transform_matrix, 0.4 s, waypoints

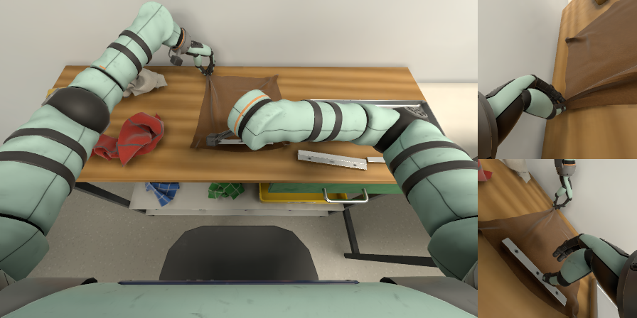R 428 -10 903, 3 0 -100, 100 7 3, 36, tips 12 15 105, 18 64 105, 3 63 105. L 683 108 871, 1 -2 -100, -53 85 -3, 0, tips 13 -36 103, 18 -47 105, 3 -46 104. Base. Head 0 55. Camera 147 0 1313, 43 0 -90, 0 -100 0
right matrix: -0.066 0.997 0.031 0.428 0.998 0.066 0.000 -0.010 -0.002 0.031 -1.000 0.903; gripper: 0.036; thumb: 0.012 0.015 0.105; index: 0.018 0.064 0.105; middle: 0.003 0.063 0.105
left matrix: -0.846 -0.533 0.012 0.683 -0.533 0.846 -0.022 0.108 0.002 -0.025 -1.000 0.871; gripper: 0.000; thumb: 0.013 -0.036 0.103; index: 0.018 -0.047 0.105; middle: 0.003 -0.046 0.104
base: 0.000 0.000 0.000
head: -0.002 0.960

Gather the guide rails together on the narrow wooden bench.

right matrix: -0.007 1.000 0.023 0.415 1.000 0.007 -0.003 -0.004 -0.003 0.023 -1.000 0.901
left thumb: 0.014 -0.045 0.099; index: 0.017 -0.040 0.102; middle: 0.004 -0.044 0.103
head: -0.004 0.960
